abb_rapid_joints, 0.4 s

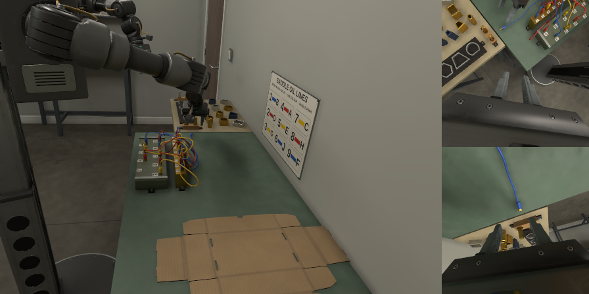R joints 72 -3 -94 57 -47 -10 82, 618 104 983, 24 43 -87, -87 50 1, 56. L joints 109 67 -106 124 -63 12 79, 447 325 1184, 14 -38 -91, -94 -34 0, 28. Torso joints 921. Base. Camera 33 -1042 1496, 49 75 -44, 86 -51 9
T_ROB_R: MoveAbsJ [71.9,-2.6,-94.4,56.9,-46.8,-10.3,82.4], vmax, fine, tool0;
T_ROB_R: g_MoveTo 56.5;
T_ROB_L: MoveAbsJ [108.9,67.4,-106.3,124.0,-63.3,11.7,79.3], vmax, fine, tool0;
T_ROB_L: g_MoveTo 27.8;
Set_torso [921.0];
Set_base [0.0,0.0,0.0];

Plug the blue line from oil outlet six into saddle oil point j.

T_ROB_R: MoveAbsJ [71.6,-2.9,-94.7,56.0,-46.0,-10.3,81.7], vmax, fine, tool0;
